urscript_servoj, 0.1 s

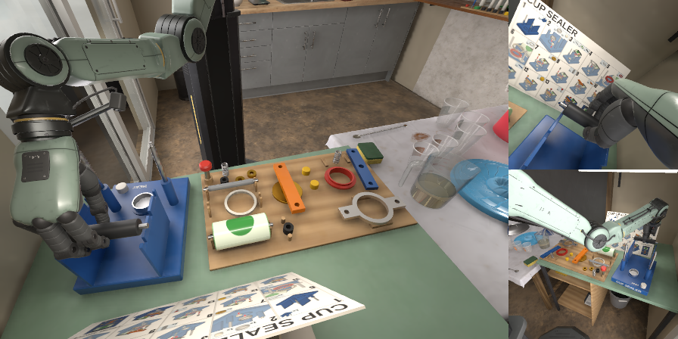R joints 61 42 63 19 -74 -31, 510 -597 978, 0 2 -100, 87 -50 -1, 24, tips 19 33 148, 31 76 151, 8 77 150, -13 52 67. Torso joints 720. Camera 851 -519 1328, -57 44 -69, 62 79 -1
servoj([1.0562, 0.7320, 1.1003, 0.3321, -1.2897, -0.5369])
rq_move(202)
set_thumb([0.019, 0.033, 0.148])
set_index([0.031, 0.076, 0.151])
set_middle([0.008, 0.077, 0.150])
set_ring([-0.013, 0.052, 0.067])
set_torso([0.720])

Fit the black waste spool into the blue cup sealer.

servoj([1.0606, 0.7507, 1.0579, 0.3297, -1.2551, -0.5506])
rq_move(234)
set_thumb([0.021, 0.053, 0.143])
set_index([0.029, 0.065, 0.147])
set_middle([0.007, 0.069, 0.146])
